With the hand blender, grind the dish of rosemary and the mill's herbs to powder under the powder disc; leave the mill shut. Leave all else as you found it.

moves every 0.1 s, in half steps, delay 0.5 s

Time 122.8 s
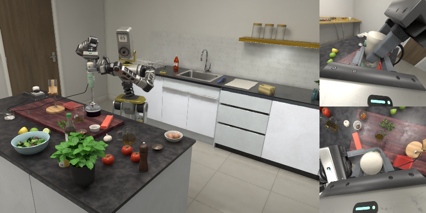C521 R374609717496592461401500511044e338586794 L371609719402515511511500599044e480642736

hold
hold
hold
hold
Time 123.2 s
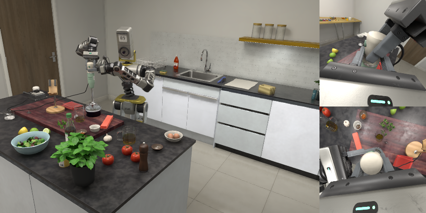C521 R374609717496592461401500511044e338586794 L371609719402515511511500599044e480642736

hold
hold
hold
hold
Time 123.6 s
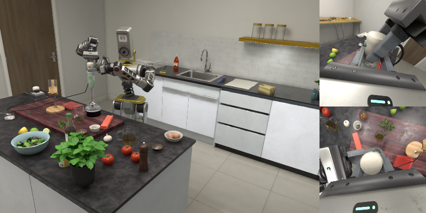C521 R374609717496592461401500511044e338586794 L371609719402515511511500599044e480642736

hold
hold
hold
hold
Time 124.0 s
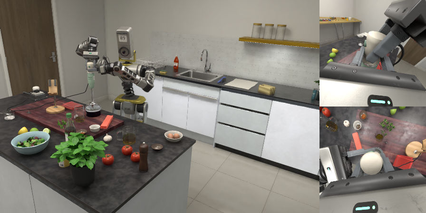C521 R374609717496592461401500511044e338586794 L371609719402515511511500599044e480642736

hold
hold
hold
hold
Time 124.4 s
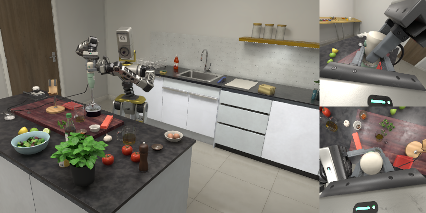C521 R374609717496592461401500511044e338586794 L371609719402515511511500599044e480642736

hold
hold
hold
hold
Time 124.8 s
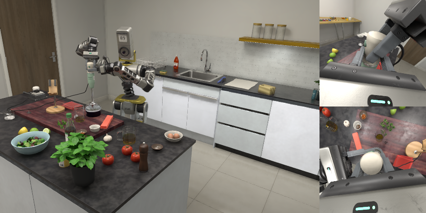C521 R374609717496592461401500511044e338586794 L371609719402515511511500599044e480642736

hold
hold
hold
hold
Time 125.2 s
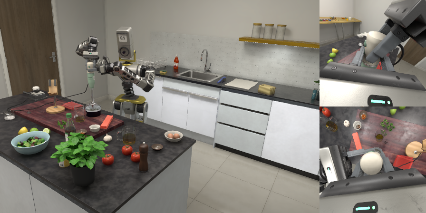C521 R374609717496592461401500511044e338586794 L371609719402515511511500599044e480642736

hold
hold
hold
hold
